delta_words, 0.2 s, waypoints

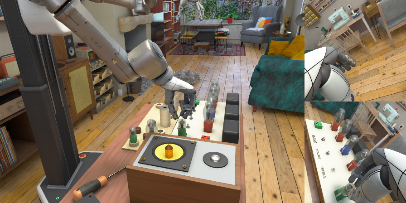R 72 343 663, 0 100 -1, 93 1 37, 12, tips 16 37 134, 26 65 135, 7 65 135, -11 43 71. L 190 93 1266, 0 100 0, -100 0 9, 104, tips 9 10 133, 25 -112 135, 7 -113 135, -11 -113 131. Camera 488, -2 40 92, 100 5 0

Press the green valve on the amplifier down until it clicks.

R left 39 up 7 away 7 ccw 5 open 22t498488500i500512500m500511500r500500501 L left 3 up 2 away 1 tipaway 0
